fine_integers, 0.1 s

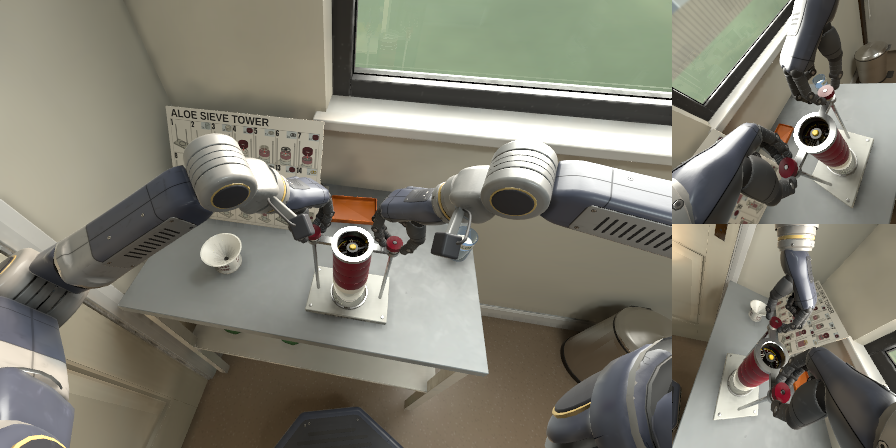R 400 -138 245, 0 0 -100, 68 73 0, 22, tips 15 28 124, 24 65 125, 6 66 125, -10 40 66, -22 40 59. L 442 7 244, 1 0 -100, -67 74 0, 23, tips 15 -27 124, 24 -66 126, 6 -65 125, -10 -40 66, -21 -39 59. Base. Head -5 52. Camera 109 -8 682, 62 -5 -79, -9 -100 0
40006,-13846,24461,-11512,-29219,11,2224,1476,2824,12436,2367,6467,12522,590,6630,12535,-981,4018,6569,-2153,3955,5904,44200,726,24386,-11281,29252,7,2268,1453,-2746,12429,2367,-6562,12562,635,-6466,12487,-994,-3984,6562,-2141,-3937,5893,0,0,0,-890,9004

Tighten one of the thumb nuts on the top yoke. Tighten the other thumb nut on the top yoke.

39938,-13808,24395,-12895,-28620,7,556,2039,7004,10283,2067,4567,11722,512,4493,11405,-982,4018,6297,-2053,3955,5604,44133,766,24426,-9867,29767,19,421,2253,-7646,9629,1967,-3762,11362,535,-4066,11287,-994,-3984,6261,-2054,-3938,5607,-5,-4,0,-887,9005
